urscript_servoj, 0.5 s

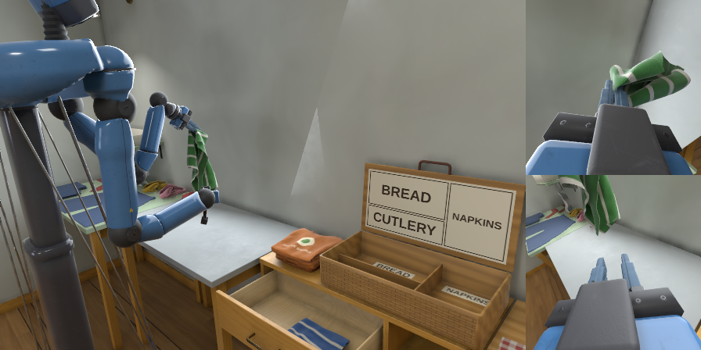R joints -7 -12 109 62 -51 -66, 489 -12 1052, 58 76 -29, 79 -61 0, 29. L joints -6 28 131 -5 -111 -88, 594 178 1307, 74 0 -67, -67 0 -74, 6. Torso joints 814. Base. Camera -356 -1269 1547, 66 71 -27, 72 -69 -7
servoj([-0.1223, -0.2083, 1.8990, 1.0738, -0.8884, -1.1508]) # right
rq_move(175) # right
servoj([-0.1099, 0.4818, 2.2893, -0.0910, -1.9329, -1.5339]) # left
rq_move(238) # left
set_torso([0.814])
set_base([0.000, 0.000, 0.0000])

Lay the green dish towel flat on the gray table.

servoj([-0.2462, -0.1019, 1.6345, 1.3914, -0.7503, -1.4589]) # right
servoj([-0.1100, 0.4815, 2.2904, -0.0910, -1.9332, -1.5340]) # left
rq_move(250) # left
set_base([0.000, 0.000, 0.0001])
